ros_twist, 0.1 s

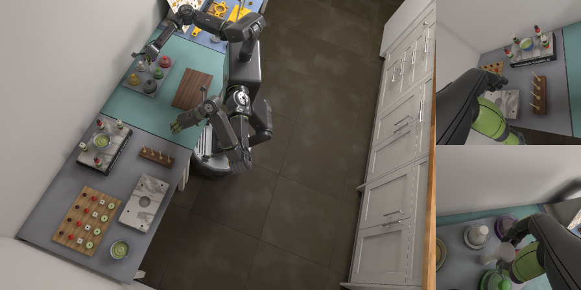R 553 -205 123, 0 1 -100, 34 -94 -1, 27, tips 16 26 124, 24 68 125, 5 68 125, -10 43 56, -22 41 51. L 292 370 386, 0 -1 -100, -98 -20 0, 96, tips 15 12 123, 21 -106 124, 4 -106 125, -13 -107 122, -28 -104 102. Base. Camera 278 1006 1593, -11 -41 -91, -99 -2 12

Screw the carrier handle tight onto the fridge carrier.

right_twist: {linear: {x: -0.005, y: -0.002, z: -0.005}, angular: {x: 0.01, y: 0.04, z: -2.02}}
right_gripper: {position: 0.012}
right_thumb: {thumb_x: 0.000, thumb_y: 0.000, thumb_z: 0.000}
right_index: {index_x: 0.000, index_y: 0.000, index_z: 0.000}
right_middle: {middle_x: 0.000, middle_y: 0.000, middle_z: 0.000}
right_ring: {ring_x: 0.000, ring_y: 0.000, ring_z: 0.000}
right_little: {little_x: 0.000, little_y: 0.000, little_z: 0.000}
left_twist: {linear: {x: 0.000, y: -0.004, z: 0.001}, angular: {x: 0.00, y: 0.00, z: 0.00}}
left_gripper: {position: 0.096}
left_thumb: {thumb_x: 0.000, thumb_y: 0.000, thumb_z: 0.000}
left_index: {index_x: 0.000, index_y: 0.000, index_z: 0.000}
left_middle: {middle_x: 0.000, middle_y: 0.000, middle_z: 0.000}
left_ring: {ring_x: 0.000, ring_y: 0.000, ring_z: 0.000}
left_little: {little_x: 0.000, little_y: 0.000, little_z: 0.000}
cmd_vel: {linear: {x: 0.000, y: 0.000}, angular: {z: 0.00}}
